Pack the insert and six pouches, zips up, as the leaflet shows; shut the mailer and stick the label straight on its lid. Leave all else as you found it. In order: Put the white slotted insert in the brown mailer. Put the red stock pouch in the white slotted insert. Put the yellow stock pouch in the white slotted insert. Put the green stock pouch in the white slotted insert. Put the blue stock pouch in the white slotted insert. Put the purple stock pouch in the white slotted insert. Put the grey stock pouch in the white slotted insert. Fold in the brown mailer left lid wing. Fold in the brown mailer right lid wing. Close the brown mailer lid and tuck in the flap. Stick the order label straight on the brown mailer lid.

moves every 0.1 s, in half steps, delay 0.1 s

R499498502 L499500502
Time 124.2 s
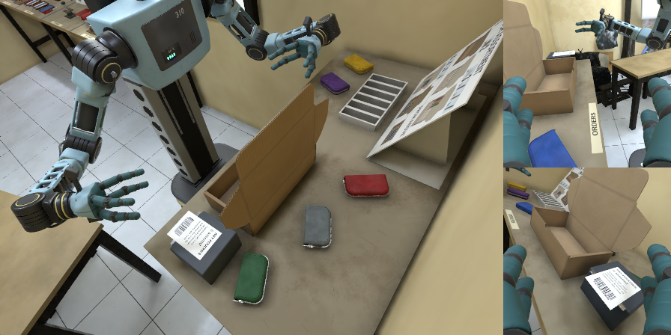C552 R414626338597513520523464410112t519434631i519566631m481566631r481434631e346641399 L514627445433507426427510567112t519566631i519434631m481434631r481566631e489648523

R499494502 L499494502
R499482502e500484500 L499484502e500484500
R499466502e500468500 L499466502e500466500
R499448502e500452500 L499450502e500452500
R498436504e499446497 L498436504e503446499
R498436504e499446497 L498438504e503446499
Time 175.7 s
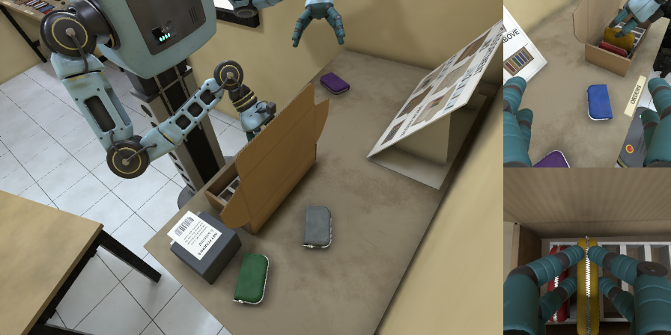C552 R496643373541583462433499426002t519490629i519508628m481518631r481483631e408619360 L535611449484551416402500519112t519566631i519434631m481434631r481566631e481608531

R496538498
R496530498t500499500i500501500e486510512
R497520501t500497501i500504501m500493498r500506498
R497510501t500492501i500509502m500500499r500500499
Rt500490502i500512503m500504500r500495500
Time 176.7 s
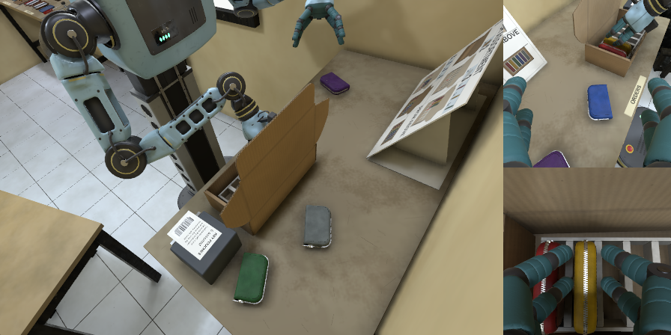C552 R496646373541583462433499426027t519478631i519521631m481522631r481476631e407620362 L535611449484551416402500519112t519566631i519434631m481434631r481566631e481608531

R484414487502498501500t500482500i500519500m500518500r500483500
R474402474504494502500t500471500i500529500m500528500r500473500e507480473
R458398456507492503500t500466500i500536500m500535500r500466500e491476459
R445398441510488502500t500474500i500528500m500529500r500472500e476472450
R434398430510488502500t500485499i500518499m500518499
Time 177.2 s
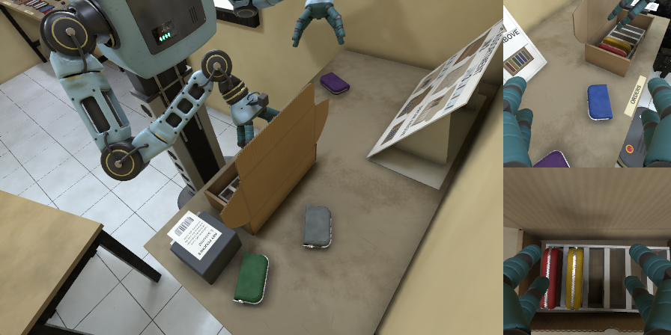C552 R490626367542584467436502423103t519439632i519558632m481558632r481441632e406616356 L535611449484551416402500519112t519566631i519434631m481434631r481566631e481608531

R432400425510486502500
R432402421511484505500e460458441
R436406416511484505500e450434424
R438408410511484505500e438412412
R441410405512482503500e423394415
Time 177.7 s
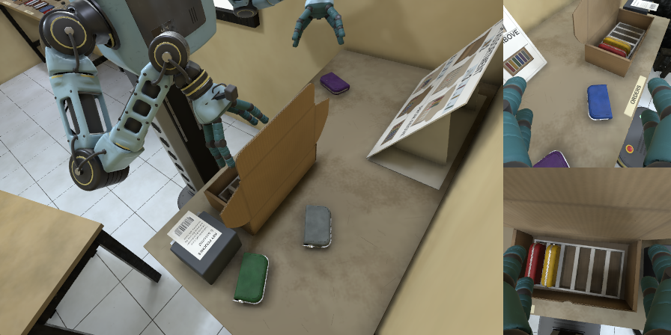C552 R478609353544587478445507417112t519434631i519566631m481566631r481434631e399609346 L535611449484551416402500519112t519566631i519434631m481434631r481566631e481608531

R443412399514482504500e414386426
R447416395514480504500e410382442
R455424387514480504500e428396460
R464434382514480504500e456424475
R476452374513478506500
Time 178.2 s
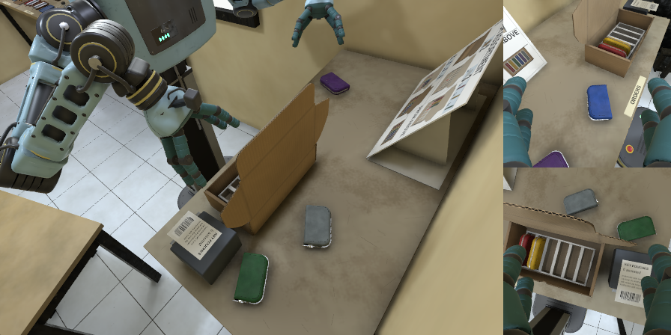C552 R467592331543590493457513411112t519434631i519566631m481566631r481434631e382587332 L535611449484551416402500519112t519566631i519434631m481434631r481566631e481608531

R487472373510478507500e511464485
R500502374508478508500e526468485
R513530379503480508500
R524560393501482507500
R532584409497484507500
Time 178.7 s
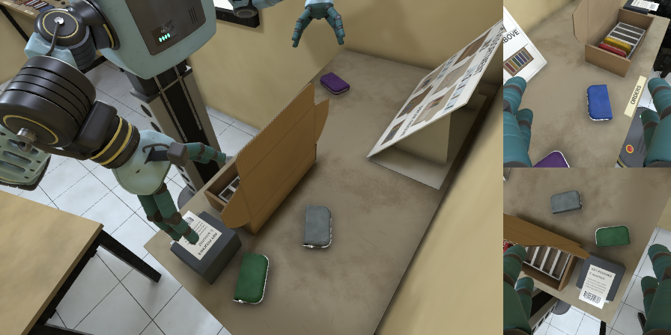C552 R467592303538592508472519406112t519434631i519566631m481566631r481434631e386579328 L535611449484551416402500518112t519566631i519434631m481434631r481566631e481608531

R538604432493488510500
R539616449489492510500
R538626468487494510500
R533632484487496510500
R529636497485498509500
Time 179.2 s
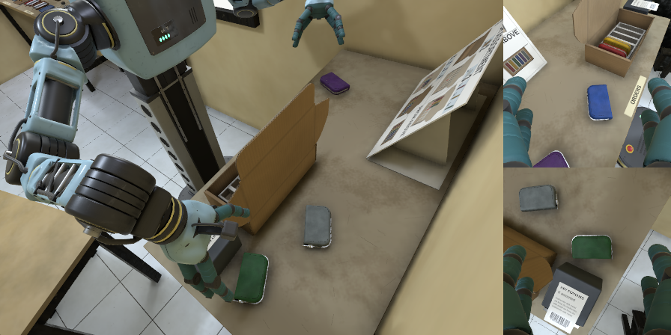C552 R474615292531595506478514403112t519434631i519566631m481566631r481434631e396584329 L535611449484552416402500518112t519566631i519434631m481434631r481566631e481608531

R525638508485498509500
R520634519485500509500
R514628528485502509500
R509610530486502507500
R506586527489502504500
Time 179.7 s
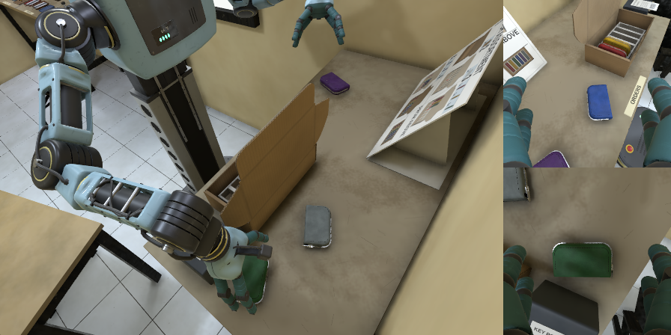C552 R478642294525597498477503403112t519434631i519566631m481566631r481434631e398593333 L535611449484552416402500518112t519566631i519434631m481434631r481566631e481608531

R501552518
R500524511496500500500
hold
hold
hold
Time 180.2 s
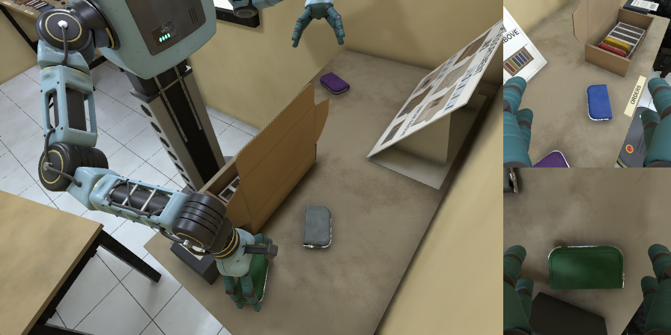C552 R479649296524597494477500403112t519434631i519566631m481566631r481434631e398595335 L535611449484551416402500519112t519566631i519434631m481434631r481566631e481608531

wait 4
R499500502
hold
hold
R497508501 L496500494503498503500t500488500i500512500m500512500r500487500
R497520503 L493502486504496511500t500487500
R495538502500498500500 L486502472508492521500t500488500i500511500m500510499r500488500
R495550502t500506500i500494500m500494500r500506500 L480504456512488529500t500489500i500511500m500510499r500489500
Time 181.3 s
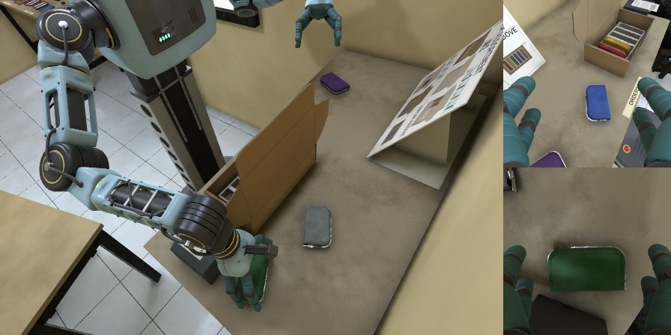C552 R479652297524597495477500403112t519434631i519566631m481566631r481434631e398597335 L534611447483553417402494516092t519553631i519445631m481445632r481554631e483607531

R497554503500498500500t500513500i500488500m500488500r500512500 L470504437513486536500t500488500i500511500m500511500r500488500
R497548501t500511500i500489500m500489500 L460504420516484539500t500489500i500511500m500512500r500489500
R499536502t500502501i500496501m500496501r500503501 L448500404516484539500t500489500i500511500m500512500r500489500
R499526502t500502501i500493502m500491502r500509502 L439498393516484538500t500488500i500511500m500511500r500489500e575480489
Rt500503501i500493502m500489503r500511503 L431496387513486536500t500495500i500511500m500511500r500489500e583480479
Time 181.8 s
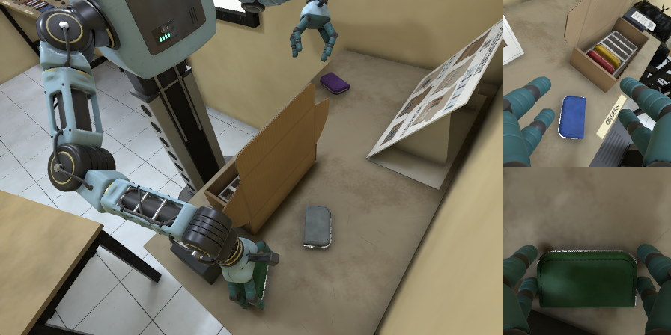C552 R479661297524597495478500402094t519444632i519555632m481560631r481440631e399599337 L526612430477557421406467504058t519535631i519461631m481461631r481538631e494604530

R498506499500500500500t500504501 L427496386512486533500t500495500i500505500m500505500r500495500e588484464
Ri500496501 L424496384511488531500i500505500m500505500r500495500e586496446
L424494382510488528500i500503499m500503499r500497499e577514422
R497498501 L422492384509490524500t500494498i500509498m500509498r500491498e562534401
R497490501 L422492384508490523500t500498500i500503500m500503500r500497500
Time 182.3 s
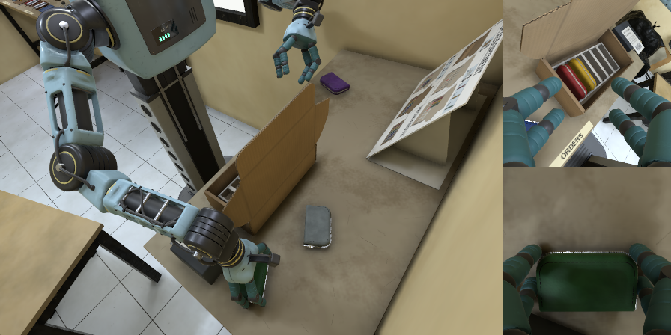C552 R479662297523597495478500402084t519448633i519549634m481558632r481442632e400599337 L510612406471559424415447492043t519529631i519470631m481470631r481529631e511605518

R496472498 L420490383507492520500t500501500i500500501m500500501r500501500
R492448494503500497500 L417490384505492518500i500498501m500498501r500503501
R488422482508500492500 L415488385506492516500
R479406469513502486500 L414490387504492515500
R466394457521502476500 L416490387504494515500
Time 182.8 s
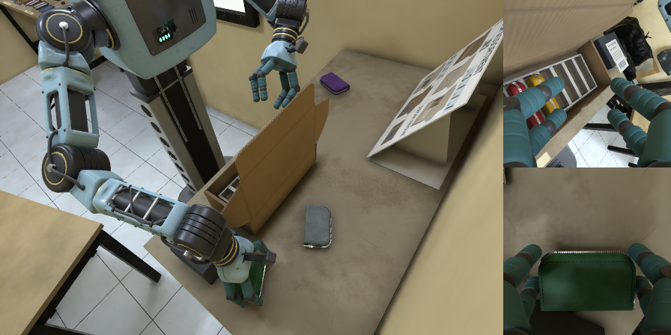C552 R477651294527596498478504402084t519448633i519548634m481556632r481443632e396596335 L494610381467559426424437483043t519530631i519470631m481470631r481530631e514615489

R452390455524502469500 L416490387505494513500
R435390468525500463500 L414490387503494512500
R420396489520498459500 L412490390504494511500
R410408522515492456500 L420492402502494510500
R406422551509488454500e351464527 L431492418501496507500
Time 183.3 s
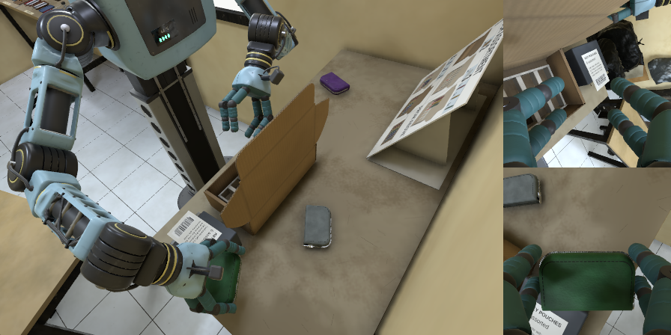C552 R464629290551585511482524404083t519448633i519548634m481556632r481444632e379591334 L476609358465559427431431478043t519530631i519470631m481470631r481530631e506616463

R418438578504484456500e350454540 L452494445
R436452599498480460500e371476558 L470496468499498502500
R454464617494478463500e400518577 L487496486
R464474630489476465500
R474482637486474468500
